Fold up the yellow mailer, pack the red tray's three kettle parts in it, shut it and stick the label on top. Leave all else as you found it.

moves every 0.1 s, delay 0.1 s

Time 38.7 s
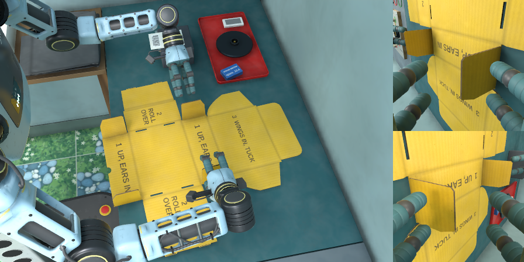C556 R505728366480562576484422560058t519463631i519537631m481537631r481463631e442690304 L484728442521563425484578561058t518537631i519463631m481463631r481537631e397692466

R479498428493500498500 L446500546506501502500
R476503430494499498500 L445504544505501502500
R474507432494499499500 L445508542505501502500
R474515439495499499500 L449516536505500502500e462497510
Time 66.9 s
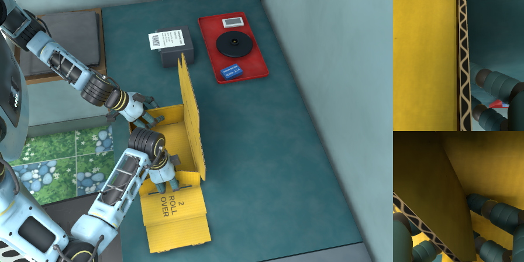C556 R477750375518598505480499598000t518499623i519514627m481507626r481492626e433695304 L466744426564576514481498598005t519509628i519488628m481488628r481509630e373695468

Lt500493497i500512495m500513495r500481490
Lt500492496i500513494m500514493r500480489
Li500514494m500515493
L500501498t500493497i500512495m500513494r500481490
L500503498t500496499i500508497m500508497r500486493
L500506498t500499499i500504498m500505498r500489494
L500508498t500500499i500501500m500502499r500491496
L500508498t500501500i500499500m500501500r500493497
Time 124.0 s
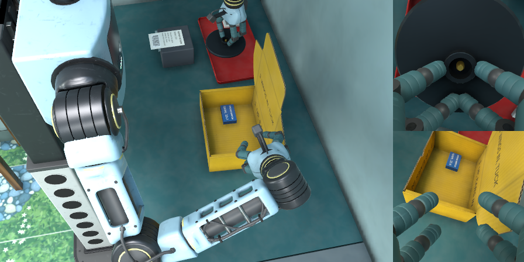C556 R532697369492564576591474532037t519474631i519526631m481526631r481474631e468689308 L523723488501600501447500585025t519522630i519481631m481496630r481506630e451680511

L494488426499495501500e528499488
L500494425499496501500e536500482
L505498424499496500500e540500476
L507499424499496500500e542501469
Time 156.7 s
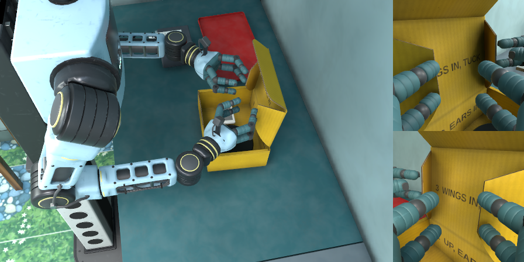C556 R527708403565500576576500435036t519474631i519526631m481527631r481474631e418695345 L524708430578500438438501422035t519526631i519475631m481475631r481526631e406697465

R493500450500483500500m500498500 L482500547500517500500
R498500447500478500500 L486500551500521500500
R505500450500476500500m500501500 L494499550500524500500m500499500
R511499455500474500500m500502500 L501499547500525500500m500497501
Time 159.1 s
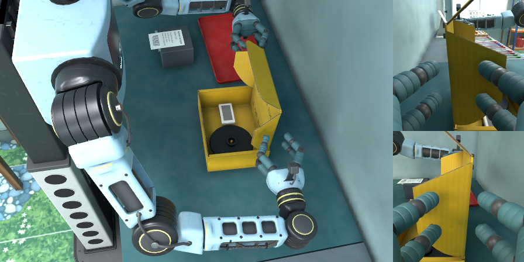C556 R545706377490500600600499510035t519474631i519526631m481525631r481474631e474693321 L537706459510500400401502490035t519526631i519475631m481475631r481526631e459689494

R496497531500496504500 L501497470500504504500
R495496533499495504500 L502497467499504504500
R493497532500494502500 L500497468500505502500
R491498528500494499500 L498498471500505499500
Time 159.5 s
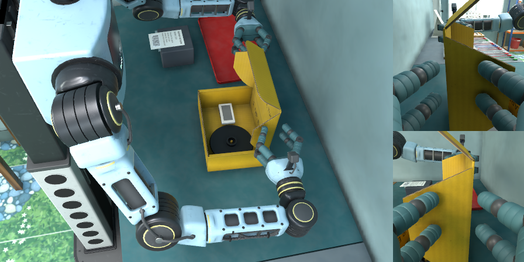C556 R544705386486500599599502514035t519474631i519526631m481525631r481474631e476694325 L537705450506500400400498494035t519526631i519475631m481475631r481526631e460690491

R488500519500494494500 L492500479501506494500
R485502510501494489500 L487502487502506489500t500499500
R483503503501494485500 L483503493502505485500
R482503500502495482500 L482503496503505483500
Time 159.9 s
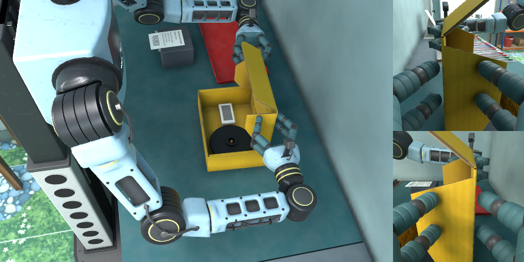C556 R541705392479501598598496521035t519474631i519526631m481525631r481474631e476694327 L535705444500501400400504501035t519525631i519475631m481475631r481526631e460691489

R482504499501495482500 L482503497503505482500
R483504499501495482500 L483504497503505483500t499500500
R487503499501496487500t499500500r500501500 L488503498502504487500
hold
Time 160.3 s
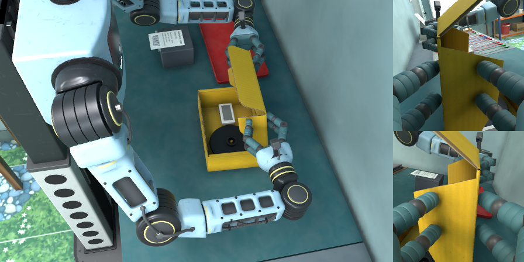C556 R535707392474504597594477526035t519474631i519526631m481525631r481474631e474695326 L530707443495504400403523506034t518525631i519474631m481475631r481526631e457692490

L496500499t500501500
Ri500499500
R498499501
hold
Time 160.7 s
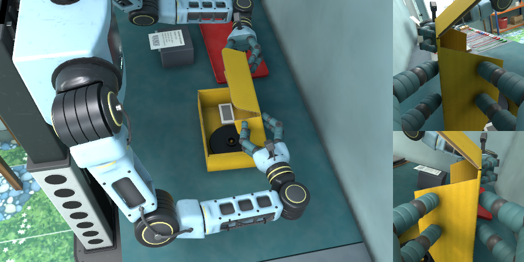C556 R534707392473505596592473527036t518474631i519526631m481526631r481474631e474695326 L529707443494505400404527508035t518526631i519474631m481475631r481526631e457692490

Rt501501500i500498500
hold
R498500500500500499500 L498500499500500498500
R492503500500498492500 L493503498502502492500t501500500i500501499
R486506499500495485500i500498499 L486507497504505486500
R481509499499493479500 L481509496505507480500
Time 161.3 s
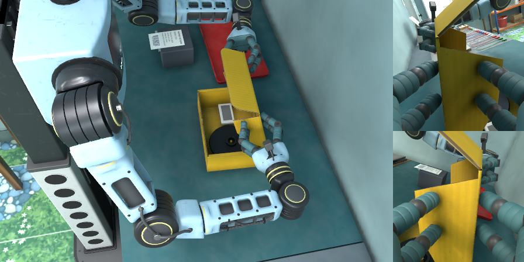C556 R533708392472506596590467529035t519475631i519526631m481526631r481474631e473695325 L527708443492507401406533510036t519526631i519474631m481475631r481526631e456693490

R479511499499492477500i500497499 L479511496506508478500
R479512499498492476500t500500499 L480512496507509477500i500501500
R481513499498492476500 L482513497508509477500
R482514499497492476500 L483514497509509478500r500499500
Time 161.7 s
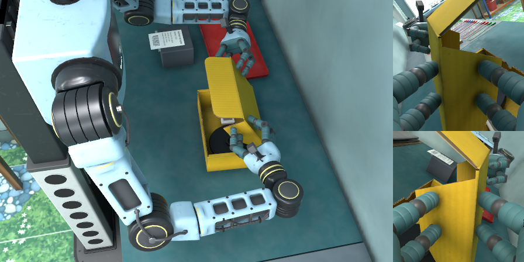C556 R526712391467516593576447537035t519474631i519526631m481526631r481474631e470696324 L521712442486516402418553520036t519526631i519474631m481475631r481526631e453693491

R483514499496491477500 L484514497510509478500t499500500
R485513499493490478500i500498500 L486513498511510479500
R487512499491489479500m500498500r500502500 L488512498513511481500i500502501
R491510498488488481500t500503500i500494499m500493499r500507499 L490510500515512484500t500499500
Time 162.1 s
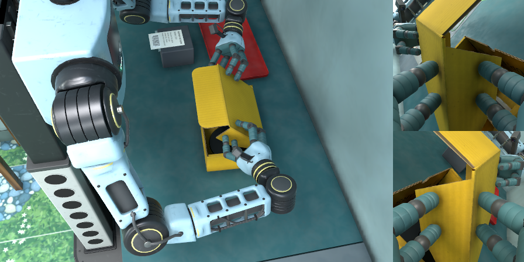C556 R522716391463531588557433547035t519474630i519525631m481525631r481474631e468695321 L517717441482531407435567535036t518526631i519474631m481474631r481526631e450693493

R493508498486487483500t500505500i500492499m500491498r500510498 L492508500517512487500r500498500
R495506498484487485500 L494506501519513490500
R496504497484487488500 L496504502519513492500
R498502497488491492500t500500499i500498499m500497499r500502499 L498501502515509495500
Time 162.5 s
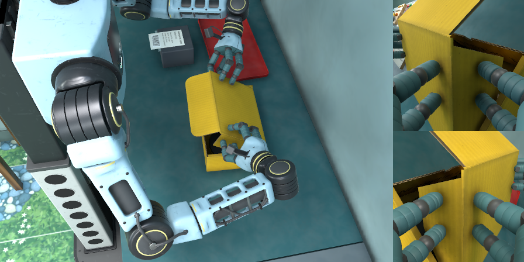C556 R520719390459550576538434565026t519479630i519521630m481521630r481480630e472693319 L515720442475550417450566556035t518526631i519475632m481474631r481525631e452691496

Rt500498500i500499500m500499500r500499500 L499500501
R499500499497498498500i500501500m500501500r500498500 Li500500499r500500499
Rt500498500i500501500 L498500500501501500500r500501500
R499500500t500497501i500504501m500505501r500495501
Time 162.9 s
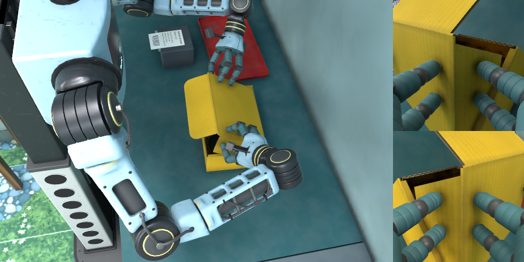C556 R520720389457556571533437570029t519477630i519522630m481522630r481479630e474692318 L515720442473557423454563563034t518525631i519475631m481474631r481525631e454690496

Ri500504501m500505501
R497497499500501500500t500493501i500510501m500510501r500491501 L499499500
R490484497501507502500t500493500i500509500m500508500r500492500
R481469494502514504500t500494500i500506500
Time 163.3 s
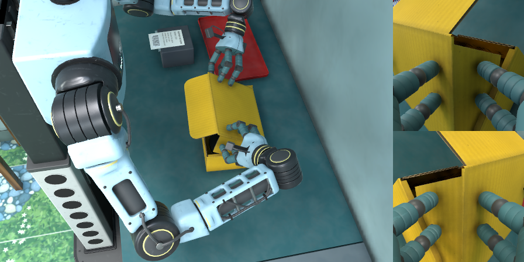C556 R519718389458556571534437570043t519471631i519530631m481530631r481471631e473692318 L515720443472557423454563563035t518525631i519474631m481474631r481525631e454690496

R473457492503519506500
R468452493504522507500r500498500
R464457502505523507500 Li500501500
R461466513505523507500
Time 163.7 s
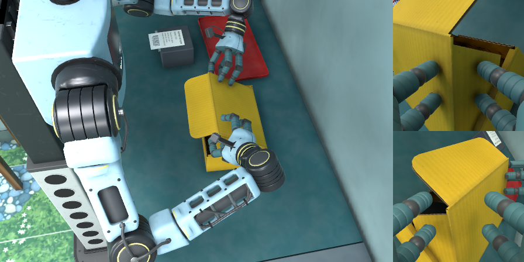C556 R511705388472552581552437558048t519468631i519532631m481533631r481468631e459692310 L514720442472557423454563563035t518525631i519474631m481474631r481525631e454690496

R459477525505522507500
R460486535505521507500
R466499545504518506500
R475510551503515504500
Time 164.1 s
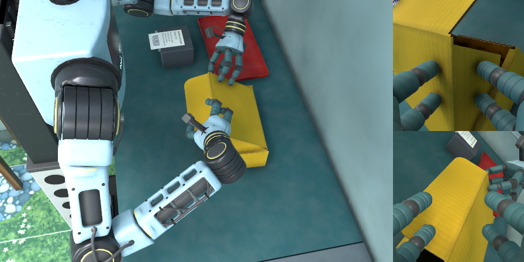C556 R499700398488547588568439541049t519468631i519532631m481533631r481468631e442692311 L514720442472557423454563563035t518525631i519474631m481474631r481525631e454690496

R489521546499513501500
R500526536495512498500e490511524
R504522521494509497500
Li500501501
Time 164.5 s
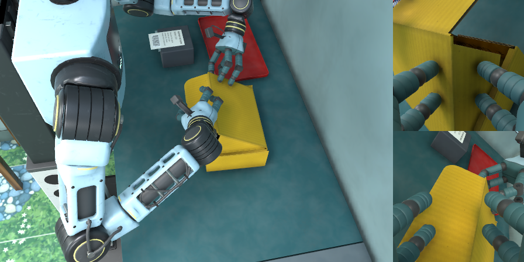C556 R498707410500549587573441534049t519468631i519532631m481533631r481468631e438695318 L514720443472557423454563563035t518525631i519474631m481474631r481525631e454690496

hold
R500502501
Li500501500
hold
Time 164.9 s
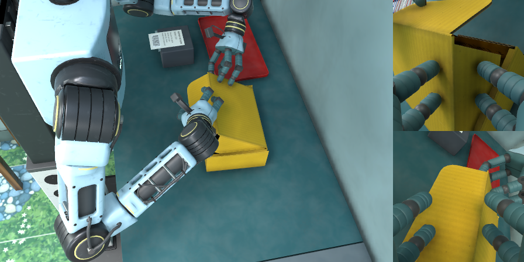C556 R499708411502551586573440533049t519468631i519532631m481533631r481467631e437696319 L514720443472557423454563563035t518525631i519475632m481474631r481525631e454690496

hold
Li500501499
L510495503500500499500t500488500i500502499m500512500r500488500
R500501501499500500500 L529488509501501497500
R500501501499501499500 L545486506503502493500t500488500i500501500m500512500r500487500
R501502501r500500501 L553493493506504487500t500495498i500512498m500508497r500492497
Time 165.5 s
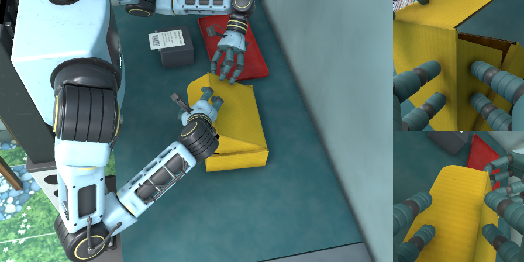C556 R499708411502551586573441534049t519468631i519532631m481533631r481468631e438696319 L519718444473558423455563563023t518515631i519476631m481484631r481516631e460688495

R501501501499501499500 L552501479509505482500t500497500i500504500m500504500r500496500
R500501501499501499500 L548508469511506478500t500499500i500509500m500501500r500499500
L546511465511506477500t500492497i500509496m500512495r500488495
R499501501499501499500r500501500 L545513464512506476500t500500501i500503500m500500501r500500501
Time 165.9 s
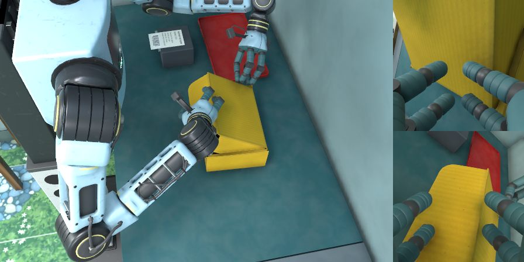C556 R499709412504552585573440533049t519468631i519532631m481533631r481467632e438696319 L535719438479568429471565571011t518511631i519484631m481489631r481511631e472684488

R500501502498501499500 L544515463511506476500t500502501i500503501r500502501
R500501502 L542518462511506476500i500500502m500496502
R500501502 L535524464510505479500i500502501
R500501501499501499500r500501499 L522531467508504485500
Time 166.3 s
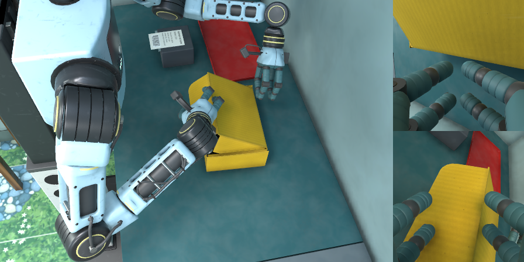C556 R499709412505554584573441534049t519468631i519532631m481533631r481467632e438696320 L549724427493578438492561579007t518511631i519488631m481489631r481510631e480681479

R500501501499501499500 L508534473505502490500
R500501502499502499500 L496533480
L491526486
L492516492
